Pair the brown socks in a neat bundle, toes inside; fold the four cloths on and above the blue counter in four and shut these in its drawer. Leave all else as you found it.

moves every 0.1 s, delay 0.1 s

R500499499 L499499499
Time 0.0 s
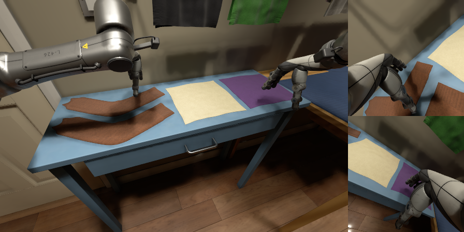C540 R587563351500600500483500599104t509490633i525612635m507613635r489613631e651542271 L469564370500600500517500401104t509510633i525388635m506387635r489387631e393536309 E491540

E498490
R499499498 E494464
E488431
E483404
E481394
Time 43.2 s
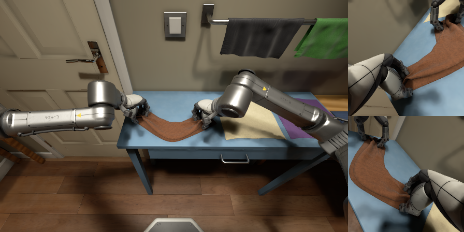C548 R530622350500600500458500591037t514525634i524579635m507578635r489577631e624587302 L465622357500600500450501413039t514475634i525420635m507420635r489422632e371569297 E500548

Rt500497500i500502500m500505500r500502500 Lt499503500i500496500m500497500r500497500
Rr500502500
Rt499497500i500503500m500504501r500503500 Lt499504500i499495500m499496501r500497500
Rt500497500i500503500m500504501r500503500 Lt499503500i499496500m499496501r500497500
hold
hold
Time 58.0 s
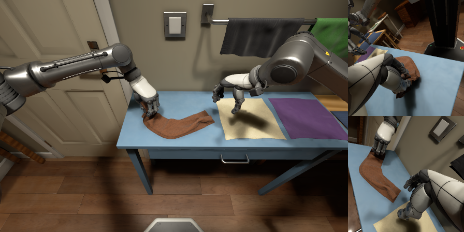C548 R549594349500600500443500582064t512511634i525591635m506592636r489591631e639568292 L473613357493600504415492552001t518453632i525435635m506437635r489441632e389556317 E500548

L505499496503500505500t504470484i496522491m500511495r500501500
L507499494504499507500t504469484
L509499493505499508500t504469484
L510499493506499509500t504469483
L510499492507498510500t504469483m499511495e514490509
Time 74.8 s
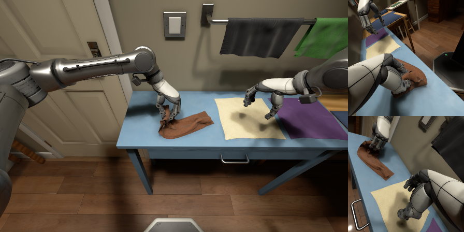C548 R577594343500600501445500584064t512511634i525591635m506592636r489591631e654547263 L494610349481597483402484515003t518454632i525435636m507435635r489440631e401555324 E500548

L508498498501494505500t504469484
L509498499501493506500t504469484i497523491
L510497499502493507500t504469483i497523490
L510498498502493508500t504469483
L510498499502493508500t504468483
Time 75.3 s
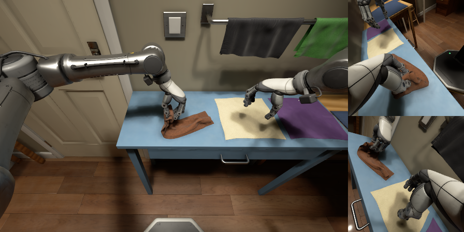C548 R577594343500600501445500584064t512511634i525591635m506592636r489591631e654547263 L498609348473595482404473504003t518455633i527436636m506436636r489441632e406552327 E500548

L509499499502493508500t504468483
L509499499502493507500t504468483
L509501499502493507500t504468483
L508502499502493507500t504468483
L508503499502493508500t504468483
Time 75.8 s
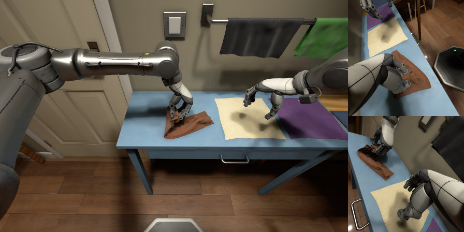C548 R577594343500600501445500584064t512511634i525591635m506592636r489591631e654547263 L503609348462590481409460490003t518455633i527436635m506436636r489441632e415547330 E500548

L508503499502494508500t504468483i494522491
L508503499502494507500t504468483m500512495
L507504499502494507500t504468483
L507504499502495507500t504468483
L507504499502496506500t504468483i500524490
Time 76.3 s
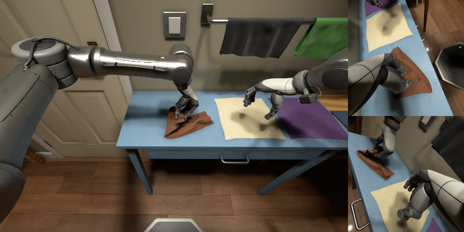C548 R577594343500600501445500584064t512511634i525591635m506592636r489591631e654547263 L507612348452585478417448479003t518455633i521435636m506437635r489441632e424545333 E500548

L507505500502496506500t504468483
L506506500501496506500t504468483m500511495
L506506500501497506500t504467483m500512495r500502500
L506505500501497506500t504467483i492520491m500512494
L504505500501498505500t504467483m500513494
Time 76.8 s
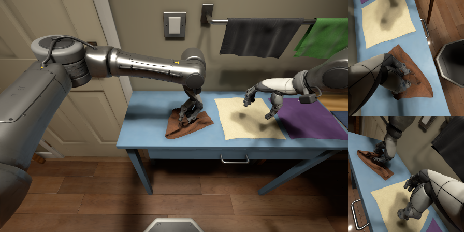C548 R577594343500600501445500584064t512511634i525591635m506592636r489591631e654547263 L510615349444579476426439472002t518455633i529438635m506437636r489442632e434544334 E500548

L503504500501498503500t504467482i494522490
L502502500501499502500t504467483
Lt504467482
Lt504467482i489517492r500501499
Lt504467482
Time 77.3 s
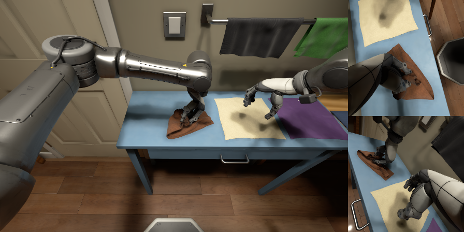C548 R577594343500600501445500584064t512511634i525591635m506592636r489591631e654547263 L512616349441577475429436470000t518455633i533440635m506437636r489443632e439545334 E500548

Lt504467482i490519491
Lt504467483i493521491r500501500
Lt504467482
Lt504467482
Lt504467482
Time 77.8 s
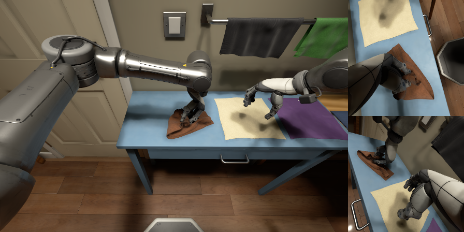C548 R577594343500600501445500584064t512511634i525591635m506592636r489591631e654547263 L512616349441577475429436470000t518454633i532439635m506437636r489444632e439545334 E500548

Lt504467482
Lt504467482
Lt504467482
Lt504467482
Lt504467482
Lt504467482
Lt504467482
Lt504467482
Lt504467482
Lt504467482
Lt504467482
Lt504467482
Lt504467482
Lt504467482
Lt504467482
Lt504467482
Lt504467482
Lt504467482
Lt504467482
Lt504467482
Lt504467482
Lt504467482
Lt504467482
Lt504467482
L500500497500501500500t503473487i490517493m500511495r500500499
L501500494500502500500t501488496i492510497m500507498r500497500
L502499492500502500500t499503501i496502499m500502499r500494500
L502498493500502500500t499505501i498502499r500496500
L502498495t499508501i497499499m500499499r500494500
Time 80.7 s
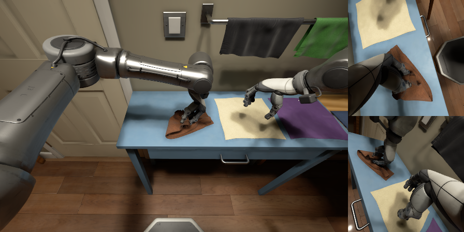C548 R577594343500600501445500584064t512511634i525591635m506592636r489591631e654547263 L513616347440577477429436472005t517458634i527437636m506437636r489440631e439545334 E500548

L502498498t499503500i497501499m500501499r500499500
L502497500t499504500i498497499m500497500r500496500
L502497500i500499500m500498500r500499500
L501496500t499505499i501496500m500496500r500496500
L501496500t500500499i501499500m500499500r500498500
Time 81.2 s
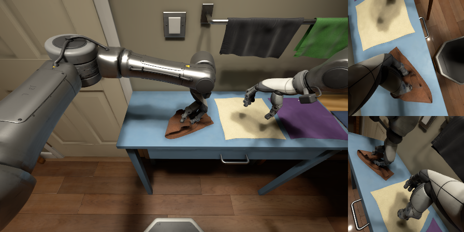C548 R577594343500600501445500584064t512511634i525591635m506592636r489591631e654547263 L514615347440577477429436472014t516466635i524435635m506435635r489435631e441544335 E500548

L502496500t500502499i501496500m500496500r500495500
L503497500t500501500m500498500r500497500
L503497501500500499500t499504500i500494500m500495500r500495500
L504496501t500502500i500498500m500498500r500498500
L504496501501500498500t499504500i500496500m500495500r500496500e504497500
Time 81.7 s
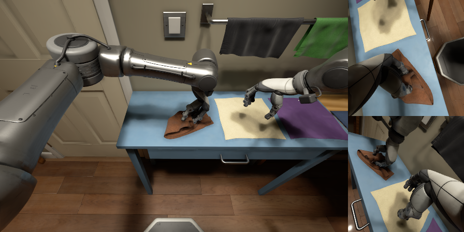C548 R577594343500600501445500584064t512511634i525591635m506592636r489591631e654547263 L516614348440577477428436472024t515469634i525429635m507430635r489429631e442544335 E500548

L504496502t500501500i500499500m500498500r500499500
L504496502501500498500t499504500i500495500m500495500r500496500
L504496501501500498500t500502500i500498500m500499500r500498500
L504496501501500497500t499505500i500495500m500496500r500495500
L503496501501500497500t500502500i500499500m500499500r500498500
